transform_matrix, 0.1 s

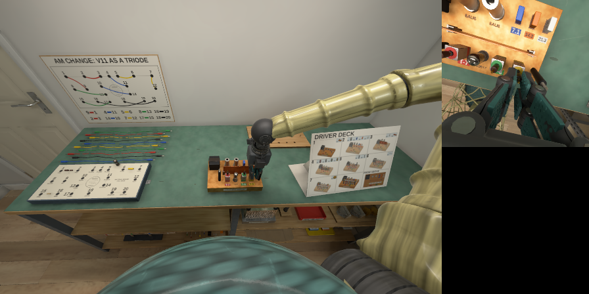R 493 -234 125, 0 -1 -100, -17 -99 0, 9. Base. Camera 130 -16 680, 69 -13 -71, -19 -98 0
matrix: 0.986 -0.169 0.003 0.493 -0.169 -0.986 -0.005 -0.234 0.004 0.005 -1.000 0.125; gripper: 0.009
base: 0.000 0.000 0.000

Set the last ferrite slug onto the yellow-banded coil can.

matrix: 0.985 -0.170 0.003 0.494 -0.170 -0.985 -0.003 -0.233 0.003 0.003 -1.000 0.115; gripper: 0.000
